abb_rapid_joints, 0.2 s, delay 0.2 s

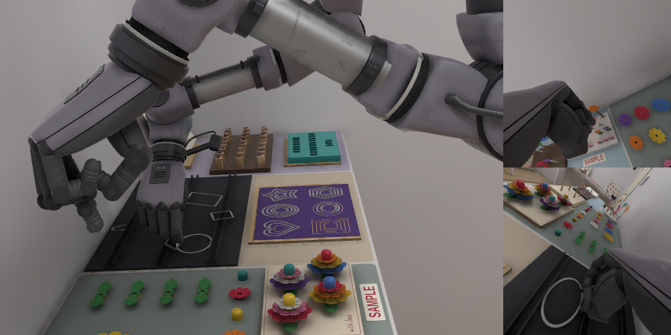R joints -4 17 80 55 -73 -90, 337 -290 17, 0 0 -100, 23 97 0, 0, tips 15 39 108, 21 50 109, 5 43 73, -11 40 65, -27 38 59. L joints -10 4 132 3 -85 3, 394 281 283, 0 0 -100, -100 0 0, 0, tips 21 -44 80, 20 -47 125, 5 -44 74, -11 -40 66, -27 -37 59. Torso joints 742. Base. Camera 315 870 500, -9 -95 -30, -99 12 -7
T_ROB_R: MoveAbsJ [-4.1,16.7,80.2,55.1,-73.3,-90.1], vmax, fine, tool0;
T_ROB_R: g_MoveTo 0.0;
T_ROB_R: Set_thumb [15.3,39.2,107.8];
T_ROB_R: Set_index [21.1,50.2,108.8];
T_ROB_R: Set_middle [5.0,43.3,73.1];
T_ROB_R: Set_ring [-11.4,40.3,64.8];
T_ROB_R: Set_little [-27.1,37.8,58.5];
T_ROB_L: MoveAbsJ [-10.1,3.9,132.3,2.7,-85.2,2.7], vmax, fine, tool0;
T_ROB_L: g_MoveTo 0.0;
T_ROB_L: Set_thumb [20.6,-44.0,80.2];
T_ROB_L: Set_index [20.4,-47.0,124.5];
T_ROB_L: Set_middle [5.0,-43.8,74.3];
T_ROB_L: Set_ring [-11.3,-39.9,66.4];
T_ROB_L: Set_little [-27.0,-37.4,59.2];
Set_torso [742.4];
Set_base [0.0,0.0,0.0];

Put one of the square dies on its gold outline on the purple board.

T_ROB_R: MoveAbsJ [-4.4,16.9,81.4,55.1,-73.9,-89.5], vmax, fine, tool0;
T_ROB_R: Set_thumb [16.1,43.9,105.8];
T_ROB_R: Set_index [21.2,45.7,107.1];
T_ROB_R: Set_middle [5.0,43.3,68.1];
T_ROB_R: Set_ring [-11.4,40.4,59.8];
T_ROB_R: Set_little [-27.1,37.8,54.5];
T_ROB_L: Set_thumb [20.5,-44.1,80.3];
T_ROB_L: Set_index [20.3,-47.5,124.3];
T_ROB_L: Set_middle [5.0,-43.8,74.2];
T_ROB_L: Set_ring [-11.2,-39.9,66.3];
T_ROB_L: Set_little [-26.9,-37.4,59.1];
Set_base [-0.1,0.0,0.0];
